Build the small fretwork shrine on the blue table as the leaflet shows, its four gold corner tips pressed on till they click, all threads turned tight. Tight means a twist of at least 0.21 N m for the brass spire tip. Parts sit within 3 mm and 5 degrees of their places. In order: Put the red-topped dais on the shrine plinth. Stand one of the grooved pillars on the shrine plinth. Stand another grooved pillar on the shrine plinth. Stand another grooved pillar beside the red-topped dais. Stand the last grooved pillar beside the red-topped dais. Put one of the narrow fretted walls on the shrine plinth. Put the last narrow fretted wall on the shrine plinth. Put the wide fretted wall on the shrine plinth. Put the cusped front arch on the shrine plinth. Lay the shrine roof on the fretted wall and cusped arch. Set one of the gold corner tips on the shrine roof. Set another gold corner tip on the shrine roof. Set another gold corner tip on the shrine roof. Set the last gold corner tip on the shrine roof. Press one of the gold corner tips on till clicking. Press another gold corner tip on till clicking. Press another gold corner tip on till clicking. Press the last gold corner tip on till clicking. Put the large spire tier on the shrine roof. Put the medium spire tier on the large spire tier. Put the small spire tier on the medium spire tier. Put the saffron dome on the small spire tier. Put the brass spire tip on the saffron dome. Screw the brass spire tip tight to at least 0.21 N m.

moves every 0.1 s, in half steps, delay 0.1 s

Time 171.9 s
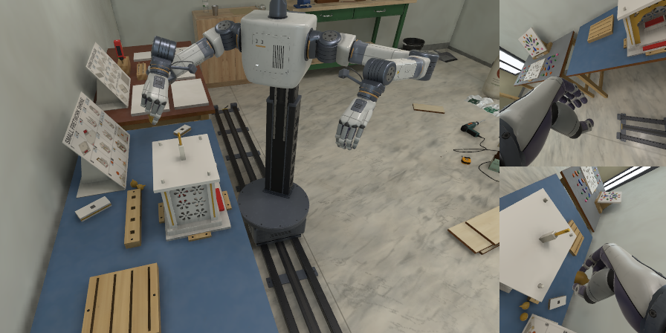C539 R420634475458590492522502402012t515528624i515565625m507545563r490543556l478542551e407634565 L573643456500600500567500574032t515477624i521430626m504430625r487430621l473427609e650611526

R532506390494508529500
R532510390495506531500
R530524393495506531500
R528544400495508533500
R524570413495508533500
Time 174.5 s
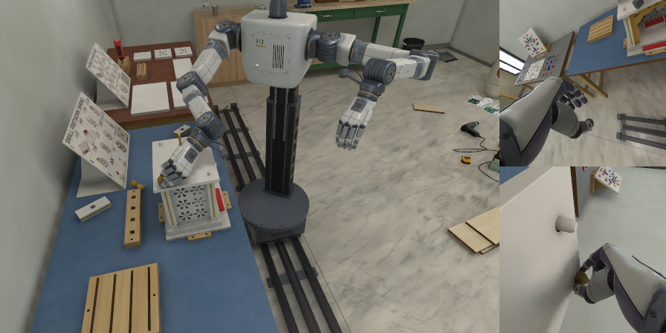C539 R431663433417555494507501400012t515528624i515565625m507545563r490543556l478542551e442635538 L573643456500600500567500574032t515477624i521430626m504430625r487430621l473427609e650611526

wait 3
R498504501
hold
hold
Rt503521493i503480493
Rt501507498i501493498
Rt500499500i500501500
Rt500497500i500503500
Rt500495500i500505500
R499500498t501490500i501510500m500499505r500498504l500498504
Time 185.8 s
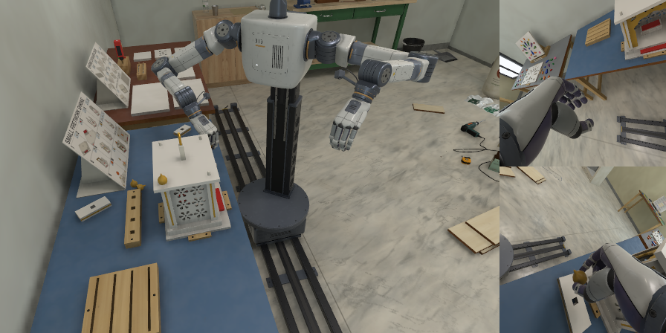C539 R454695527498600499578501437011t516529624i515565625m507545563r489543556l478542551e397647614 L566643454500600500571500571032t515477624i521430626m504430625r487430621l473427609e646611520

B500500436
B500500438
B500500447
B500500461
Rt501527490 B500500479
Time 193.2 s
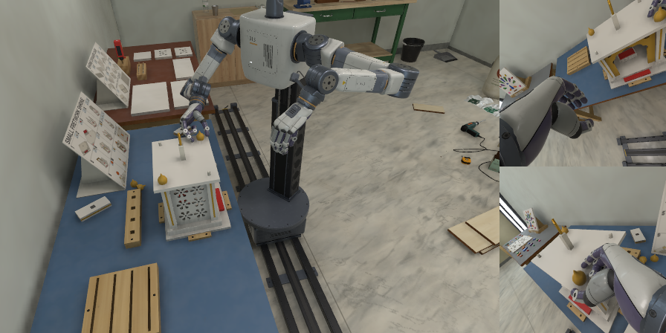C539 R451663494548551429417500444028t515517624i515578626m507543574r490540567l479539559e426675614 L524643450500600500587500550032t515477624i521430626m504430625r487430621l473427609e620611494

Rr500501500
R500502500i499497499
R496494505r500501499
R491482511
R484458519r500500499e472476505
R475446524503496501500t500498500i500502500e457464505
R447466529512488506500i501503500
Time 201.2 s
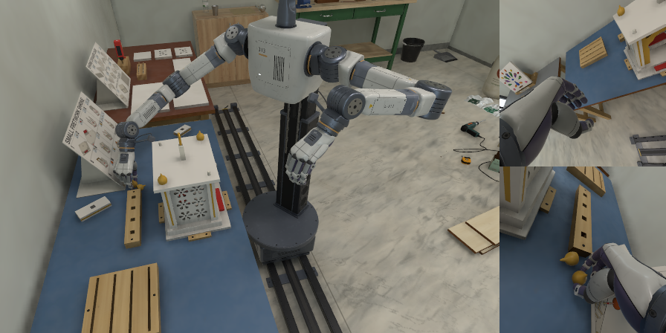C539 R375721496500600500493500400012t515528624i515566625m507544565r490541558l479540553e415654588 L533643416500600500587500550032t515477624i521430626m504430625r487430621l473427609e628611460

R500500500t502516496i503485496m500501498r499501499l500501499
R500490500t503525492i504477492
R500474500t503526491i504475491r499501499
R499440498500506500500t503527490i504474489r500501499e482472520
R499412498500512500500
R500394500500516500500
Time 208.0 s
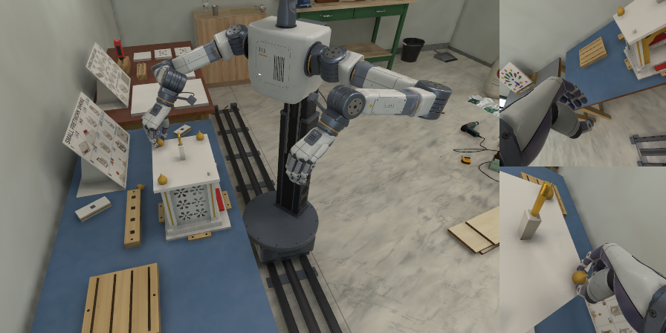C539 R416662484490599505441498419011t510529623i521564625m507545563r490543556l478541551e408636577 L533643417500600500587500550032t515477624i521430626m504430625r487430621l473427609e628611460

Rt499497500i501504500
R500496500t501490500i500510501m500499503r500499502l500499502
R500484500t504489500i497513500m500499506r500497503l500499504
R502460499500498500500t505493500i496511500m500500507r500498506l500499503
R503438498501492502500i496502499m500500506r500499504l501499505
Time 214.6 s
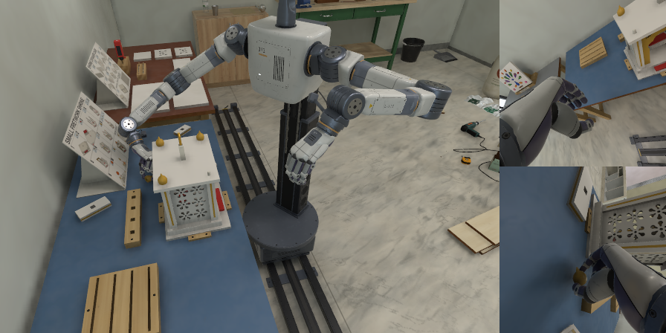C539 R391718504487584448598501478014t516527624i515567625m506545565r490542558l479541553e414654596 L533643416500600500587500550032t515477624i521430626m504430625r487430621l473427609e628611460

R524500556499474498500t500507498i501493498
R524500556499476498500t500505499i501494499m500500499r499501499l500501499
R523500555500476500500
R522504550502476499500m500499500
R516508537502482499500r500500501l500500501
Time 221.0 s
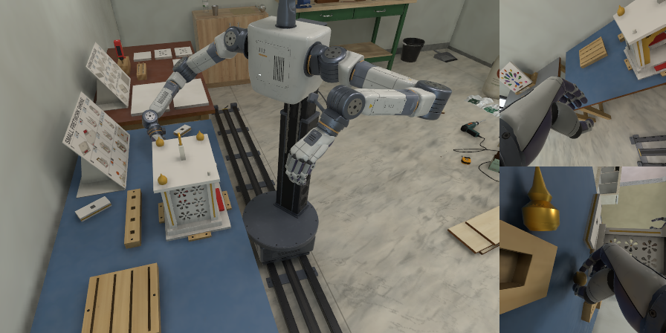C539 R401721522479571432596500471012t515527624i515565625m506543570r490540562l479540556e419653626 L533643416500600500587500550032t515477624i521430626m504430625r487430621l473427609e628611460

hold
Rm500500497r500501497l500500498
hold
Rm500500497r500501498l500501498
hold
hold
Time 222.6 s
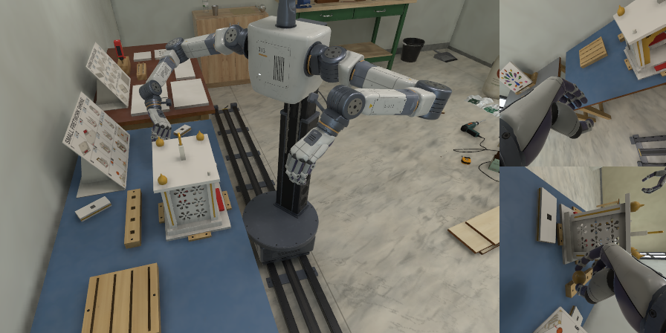C539 R402686521467583456580501440008t509530623i526562625m506545562r490543556l478542551e413632633 L533643416500600500587500550032t515477624i521430626m504430625r487430621l473427609e628611460

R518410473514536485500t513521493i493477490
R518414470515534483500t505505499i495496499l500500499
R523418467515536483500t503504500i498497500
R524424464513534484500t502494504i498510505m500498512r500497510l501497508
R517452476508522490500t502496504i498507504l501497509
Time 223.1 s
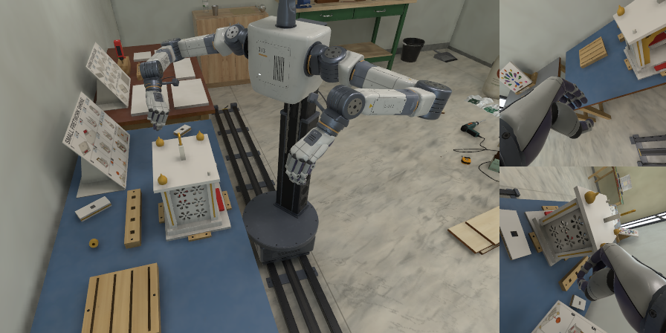C539 R407665514468592478558500419000t512541621i518550622m506545562r490543556l478542551e409628625 L533643416500600500587500550032t515477624i521430626m504430625r487430621l473427609e628611460

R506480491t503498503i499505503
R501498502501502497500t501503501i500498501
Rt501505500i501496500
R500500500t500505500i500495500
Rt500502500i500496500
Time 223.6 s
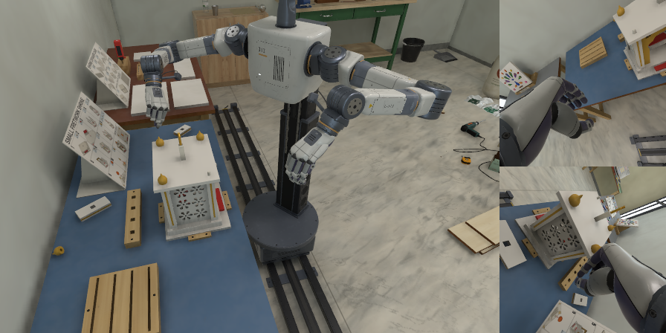C539 R408661513470594482552500415000t515540624i516554626m506543574r490540566l479539559e407629621 L533643417500600500587500550032t515477624i521430626m504430625r487430621l473427609e628611460

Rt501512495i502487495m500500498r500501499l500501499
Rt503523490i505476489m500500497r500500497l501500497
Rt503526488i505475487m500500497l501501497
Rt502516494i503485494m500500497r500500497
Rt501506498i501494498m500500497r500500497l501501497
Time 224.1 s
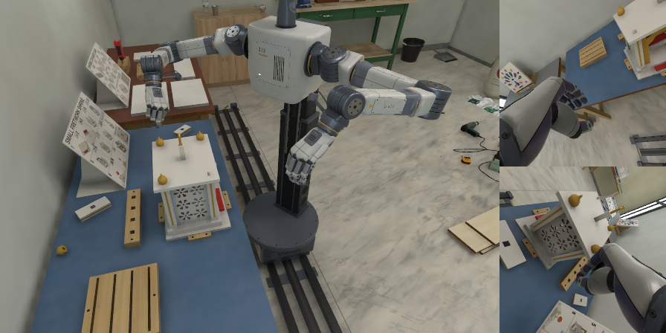C539 R408660512470594482552500415000t514543624i517551625m507543571r490540563l479539557e407629620 L533643416500600500587500550032t515477624i521430626m504430625r487430621l473427609e628611460

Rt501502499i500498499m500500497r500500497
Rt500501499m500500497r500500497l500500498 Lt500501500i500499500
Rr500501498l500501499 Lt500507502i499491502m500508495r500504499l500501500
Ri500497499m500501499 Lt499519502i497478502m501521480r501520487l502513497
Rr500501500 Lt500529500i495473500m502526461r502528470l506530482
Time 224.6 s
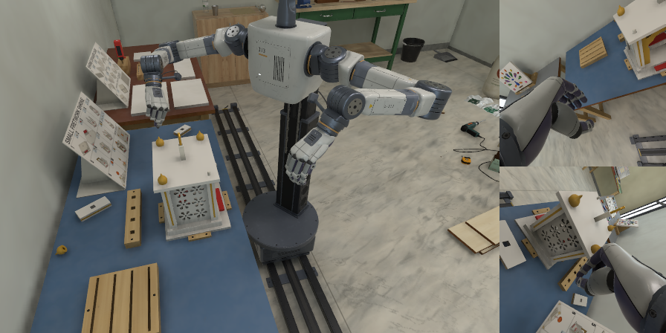C539 R408660512470594482552500415000t514541624i517553625m507543567r490540559l479540554e407629620 L533643416500600500587500550036t515481625i520424627m504434622r487432621l473428609e628611460

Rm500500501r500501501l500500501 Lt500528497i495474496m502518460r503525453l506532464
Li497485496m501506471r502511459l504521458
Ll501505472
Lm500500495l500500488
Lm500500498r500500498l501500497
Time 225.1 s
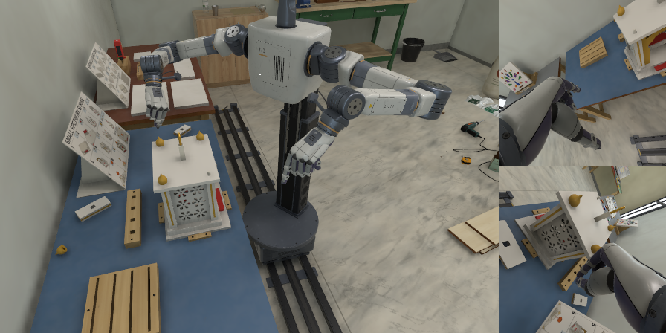C539 R408660512470594482552500415000t514541624i517553626m507544568r490541560l479541555e407629620 L533643416500600500587500550071t515511623i515395624m506456576r490460568l479461565e628611460

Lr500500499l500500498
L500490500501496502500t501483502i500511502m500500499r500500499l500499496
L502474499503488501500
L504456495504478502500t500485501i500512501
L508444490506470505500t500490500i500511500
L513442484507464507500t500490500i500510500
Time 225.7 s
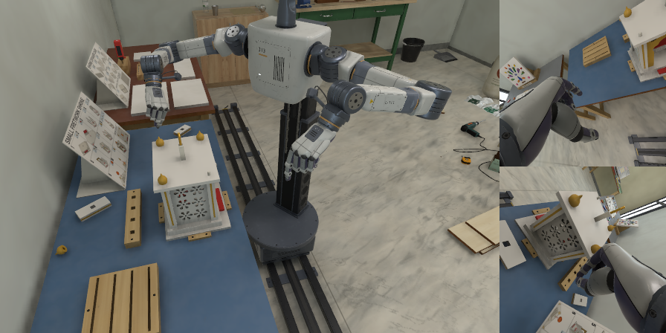C539 R408660512470594482552500415000t514541624i517553626m507544568r490541560l479541555e407629620 L534638416499600501582500557050t516496625i515406626m506457574r490460566l479461560e628611459

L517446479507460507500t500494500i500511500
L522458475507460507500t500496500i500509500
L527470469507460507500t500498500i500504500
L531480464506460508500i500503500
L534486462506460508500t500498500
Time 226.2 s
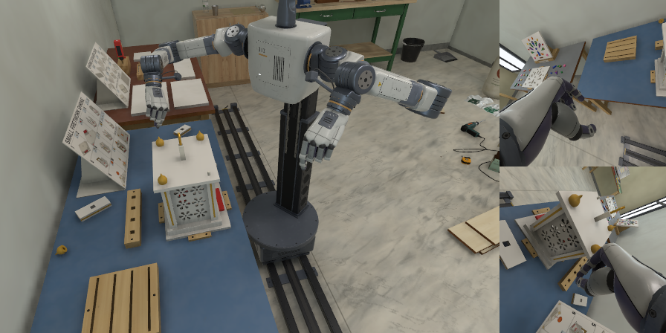C539 R408660512470594482552500415000t514541624i517553626m507544568r490541560l479541555e407629620 L538626411491599506559500581033t515487625i515421626m506457574r490460566l479461560e627610459

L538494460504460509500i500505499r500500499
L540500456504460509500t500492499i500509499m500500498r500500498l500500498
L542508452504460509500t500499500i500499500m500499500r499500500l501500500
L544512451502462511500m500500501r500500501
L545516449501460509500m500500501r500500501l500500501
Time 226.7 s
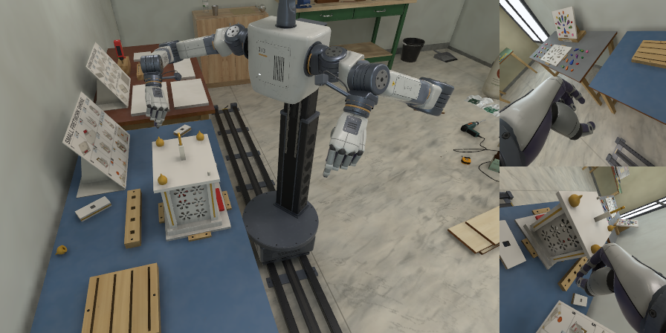C539 R408660513470594482552500415000t514541624i517553626m507544568r490541560l479541555e407629620 L547625400481598506528500596025t515482624i515427625m506456573r490460565l479461559e630609461

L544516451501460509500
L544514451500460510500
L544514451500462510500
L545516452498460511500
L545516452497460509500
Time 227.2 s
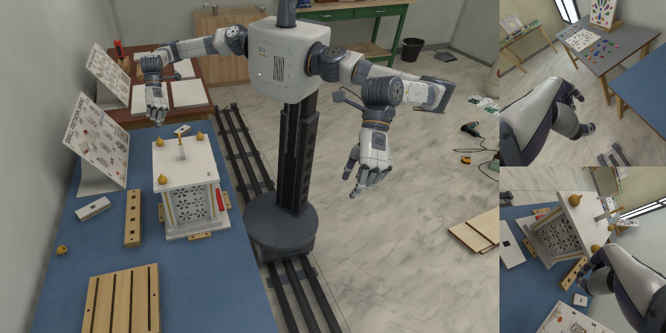C539 R408660512470594482552500415000t514541624i517553626m507544568r490541560l479541555e407629620 L558629387471596498493500600030t515485625i515422626m506456574r490460566l478461560e632609463

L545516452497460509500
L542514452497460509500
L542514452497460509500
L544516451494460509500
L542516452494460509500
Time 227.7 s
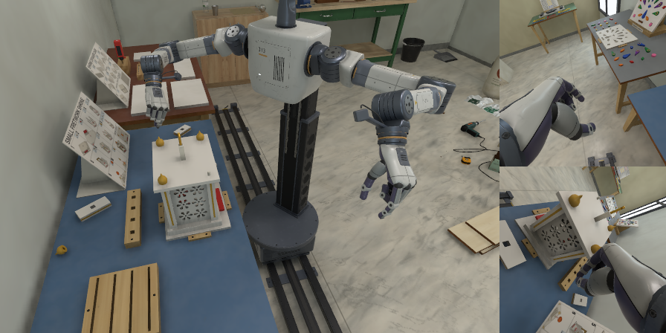C539 R408660512470594482552500415000t514541624i517553626m507544568r490541560l479541555e407629620 L569632374465593485459500591030t515485625i515422626m506456574r490460566l478461560e632609463

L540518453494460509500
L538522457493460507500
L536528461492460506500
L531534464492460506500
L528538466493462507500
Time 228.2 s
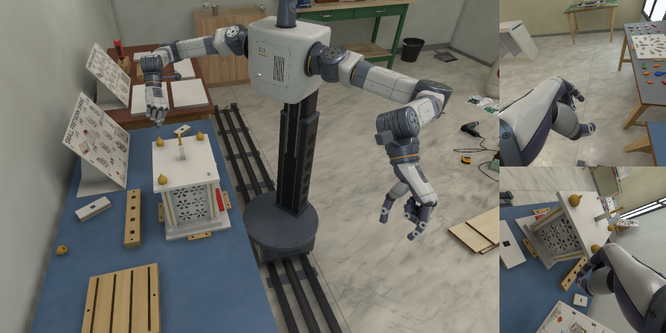C539 R408660512470594482552500415000t514541624i517553626m507544568r490541560l479541555e407629620 L580637362467589468430500572030t515485625i515422626m506456574r490460566l478461560e629612461

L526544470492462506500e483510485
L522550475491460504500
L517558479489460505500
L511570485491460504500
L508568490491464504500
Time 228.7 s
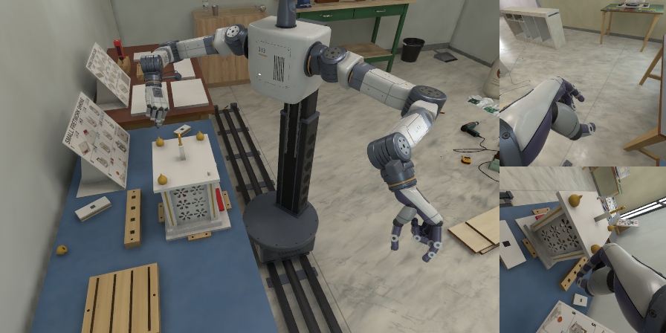C539 R408660513470594482552500415000t514541624i517553626m507544568r490541560l479541555e407629620 L586649355476584451410500544030t515485625i515422626m506456574r490460566l478461560e624615456

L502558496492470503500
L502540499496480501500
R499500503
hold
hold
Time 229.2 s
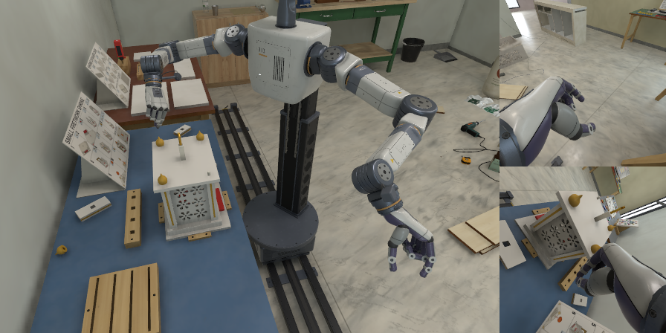C539 R408661512470594482552500415000t514541624i517553626m507544568r490541560l479541555e407629620 L587661353486581443403500524030t515485625i515422626m506456574r490460566l478461560e618620453

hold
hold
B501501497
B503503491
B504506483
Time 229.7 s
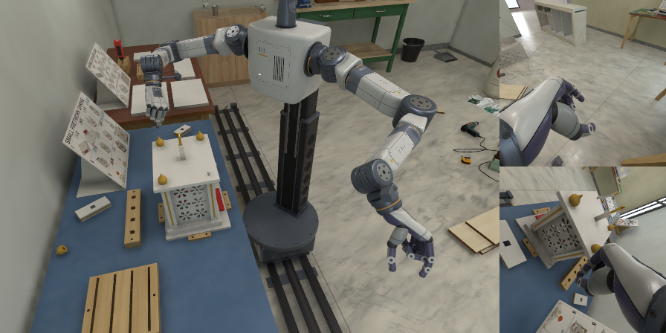C539 R408660513470594482552500415000t514541624i517553626m507544568r490541560l479541555e407629621 L586661352486581443403500525030t515485625i515422626m506456574r490460566l478461560e618620453

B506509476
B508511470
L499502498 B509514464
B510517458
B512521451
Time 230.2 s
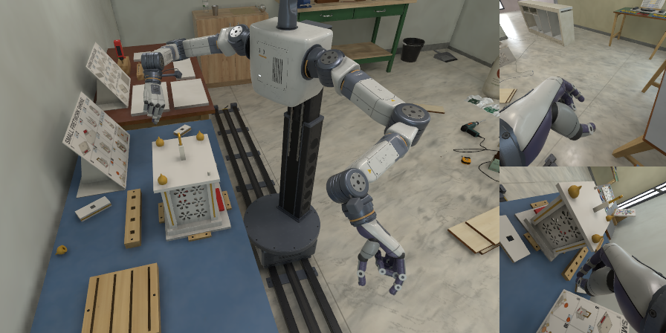C539 R404660521468594485542500409000t514541624i517553626m507544568r490541560l479541555e414629627 L564661342480581445406500535030t515485625i515422626m506456574r490460566l478461560e608620440

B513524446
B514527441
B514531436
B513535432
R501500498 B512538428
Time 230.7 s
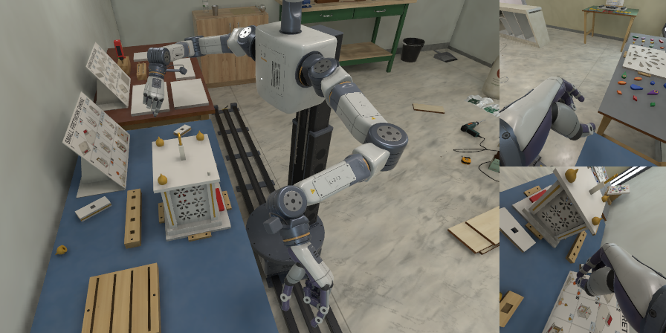C539 R401661537466594493522500402000t514541624i517553626m507544568r490541560l479541555e433629638 L518661327468581451416500554030t515485625i515422626m506456574r490460566l478461560e583620414

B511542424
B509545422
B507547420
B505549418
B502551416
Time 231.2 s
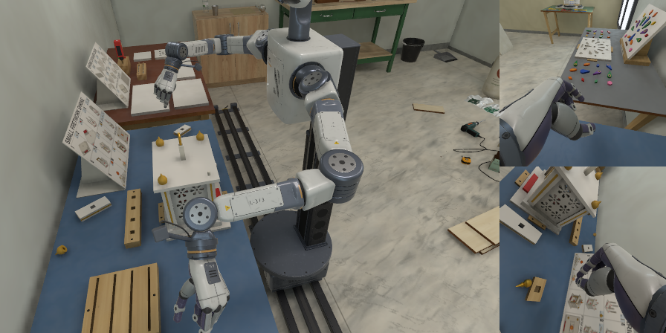C539 R410661555465594503492500400000t514541624i517553626m507544568r490541560l479541555e468629644 L461661321456581462435500576030t515485625i515422626m506456574r490460566l478461560e548620386

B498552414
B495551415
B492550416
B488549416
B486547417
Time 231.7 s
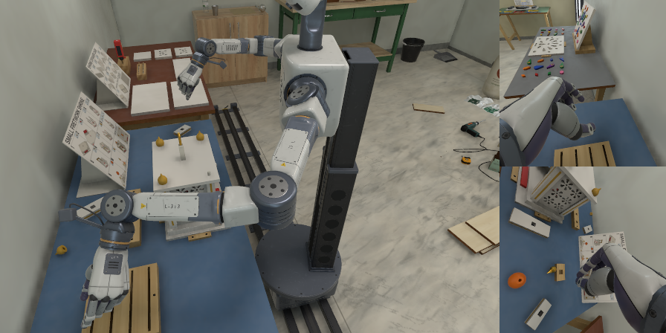C539 R432661572468594514461500408000t514541624i517553626m507544568r490541560l479541555e514629637 L407661333446581478463500593030t515485625i515422626m506456574r490460566l478461560e510620368

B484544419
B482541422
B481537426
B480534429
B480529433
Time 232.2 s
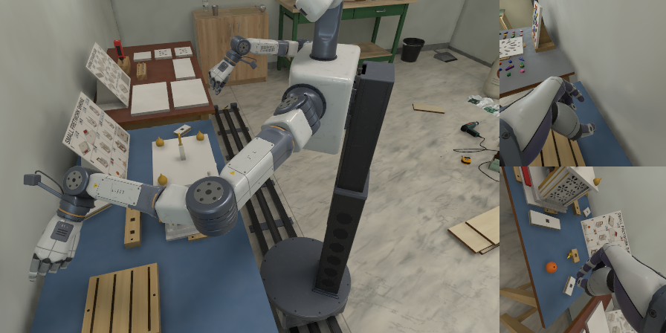C539 R465660582473594522436500423000t514541624i517553626m507544568r490541560l479541555e562629620 L371661361442581495491500600030t515485625i515422626m506456574r490460566l478461560e479621364

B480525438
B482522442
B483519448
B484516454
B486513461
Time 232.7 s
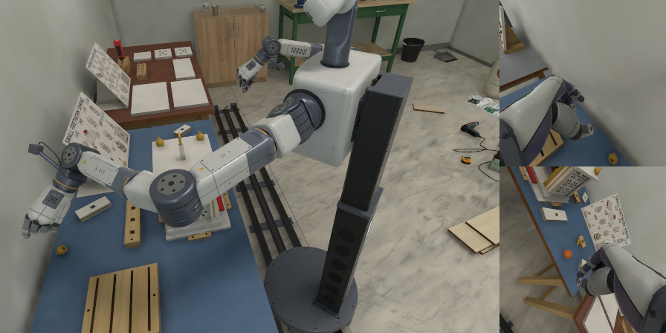C539 R494661586479594528421500439000t514541624i517553626m507544568r490541560l479541555e599629601 L355661391442581507513500599030t515485625i515422626m506456574r490460566l478461560e459620370

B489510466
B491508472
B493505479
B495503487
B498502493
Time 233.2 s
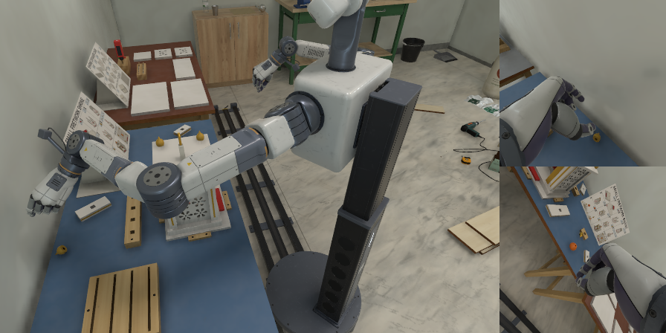C539 R510661586482594530415500448000t514541624i517553626m507544568r490541560l479541555e617629588 L350661407443581514524500597030t515485625i515422626m506456574r490460566l478461560e451621376

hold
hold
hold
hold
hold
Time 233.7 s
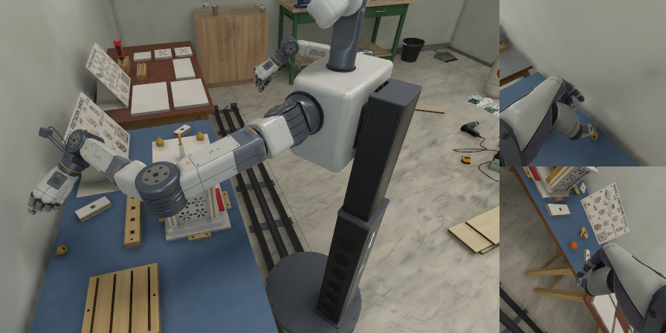C539 R511661587482594530414500448000t514541624i517553626m507544568r490541560l479541555e619629587 L350661409443581514525500597030t515485625i515422626m506456574r490460566l478461560e450620377

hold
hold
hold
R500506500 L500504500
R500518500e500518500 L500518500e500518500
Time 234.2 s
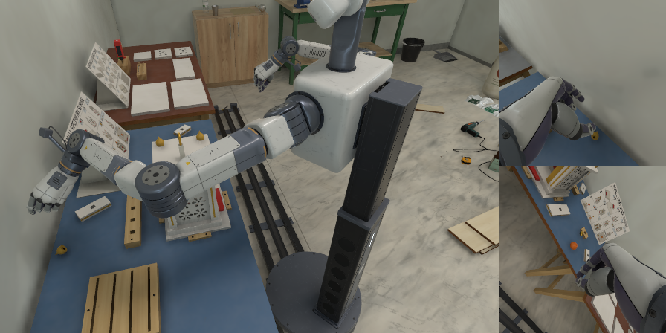C539 R511661586482594530414500448000t514541624i517553626m507544568r490541560l479541555e619629587 L350661408443581514525500597030t515485625i515422626m506456574r490460566l478461560e450620377

R500536500e500536500 L500536500e500536500
R500550500e500548500 L500550500e500548500
R498556501e502550499 L498558501e500550500
R500552500e502548499 L500554500e500548500
R500548500e500546500 L500548500e500546500
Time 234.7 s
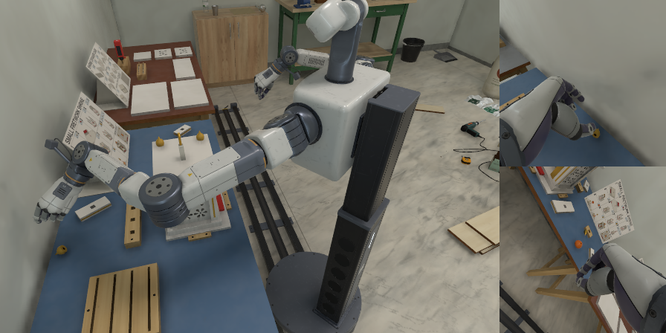C539 R511671586482594530414500448000t514541624i517553626m507544568r490541560l479541555e619637587 L350672408443581514525500597030t515485625i515422626m506456574r490460566l478461560e450629377

R500544500e500546500 L500542500e500546500
R500538500e500544500 L500536500e500544500
R500524500e498534501 L500524500e500534500
hold
hold
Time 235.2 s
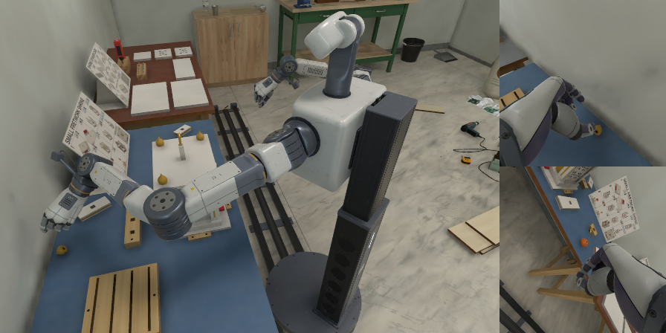C539 R511680586482594530414500448000t514541624i517553626m507544568r490541560l479541555e619648587 L350681408443581514525500597030t515485625i515422626m506456574r490460566l478461560e450640377

hold
hold
hold
L498504501499508496500
L497506502497516492500
L496508501495524489500
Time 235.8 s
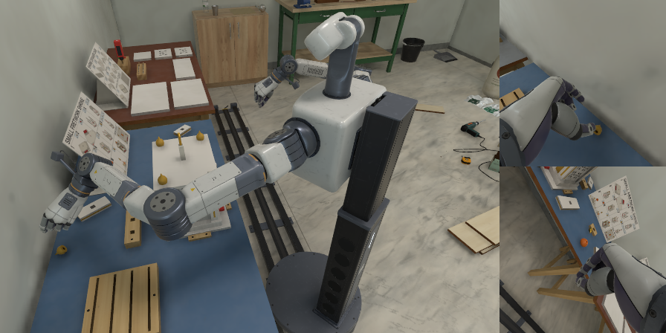C539 R511680586482594530414500448000t514541624i517553626m507544568r490541560l479541555e619648587 L350681409444582515526500596030t515485625i515422626m506456574r490460566l478461560e450640377

L494510502495532486500
L492510503494536485500
L491510504491536484500
L492510506491536484500
L492510506490536485500
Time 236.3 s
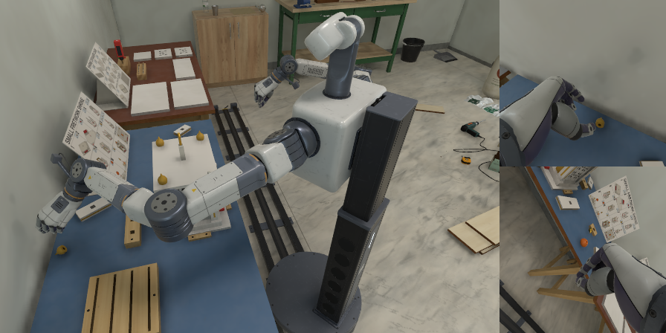C539 R511680586482594530414500448000t514541624i517553626m507544568r490541560l479541555e619648587 L349684409460588523551501586030t515485625i515422626m506456574r490460566l478461560e451639375

L492510506489536488500
L493512507489536488500
L493512505488536486500
L493512505486536488500
L492512506486536490500
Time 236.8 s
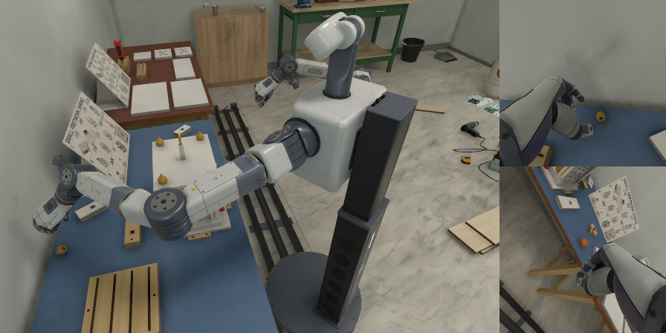C539 R511680586482594530414500448000t514541624i517553626m507544568r490541560l479541555e619648587 L348687411479595524575500566030t515485625i515422626m506456574r490460566l478461560e451639376

L493512507484536491500
L493512507484538491500
L495512506484536491500
L495512506484536494500
L496512508482536495500
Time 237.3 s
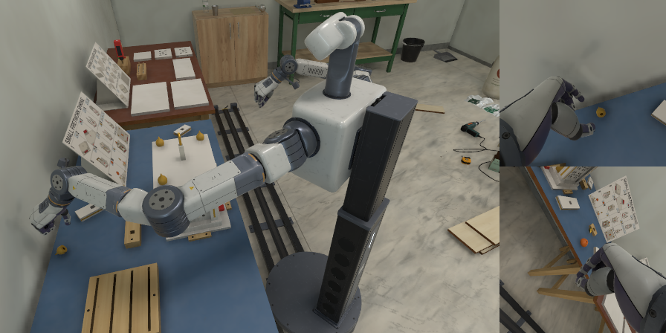C539 R511680586482594530414500448000t514541624i517553626m507544568r490541560l479541555e619648587 L346690412494599516592500539030t515485625i515422626m506456574r490460566l478461560e449640379

L496514508482536495500
L496514505483536497500
L497514507484536499500
L497514507483536500500
L497514507483536500500
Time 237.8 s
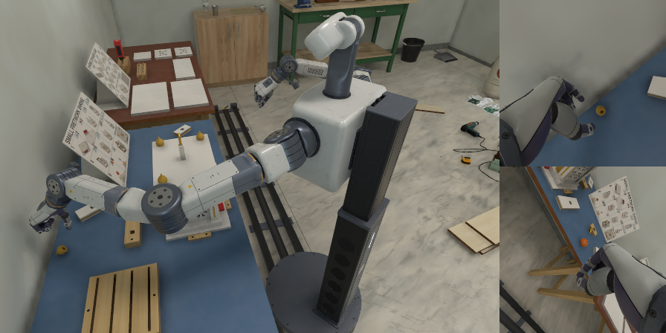C539 R511680586482594530414500448000t514541624i517553626m507544568r490541560l479541555e619648587 L346693413500600502600500508030t515485625i515422626m506456574r490460566l478461560e447642383

L496514505481536501500e496498508
L499514506482536503500
L499514506483536504500
L501516504483536504500
L501516504483536504500
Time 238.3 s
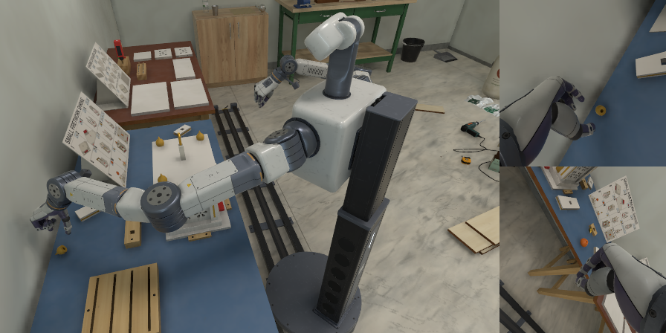C539 R511680586482594530414500448000t514541624i517553626m507544568r490541560l479541555e619649587 L345697414497599487597500476030t515485625i515422626m506456574r490460566l478461560e446642384

L501516504485536506500
L501516504484536509500
L501516504485536510500
L501518502485536510500
L501516502487536509500
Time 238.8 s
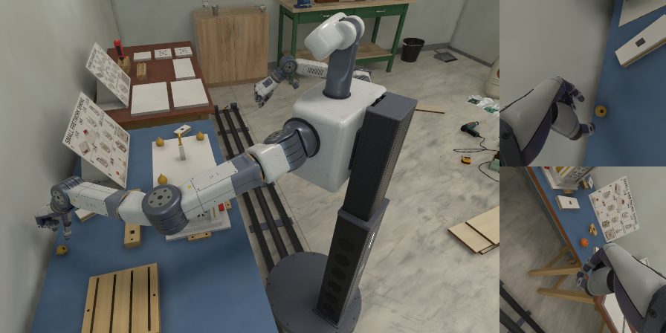C539 R511680586482594530414500448000t514541624i517553626m507544568r490541560l479541555e619649587 L345701415485596475585500447030t515485625i515422626m506456574r490460566l478461560e447643383

L501518502486536512500
L503518500488536514500
L503518500489536512500
L503516500489536512500
L503518500490536514500
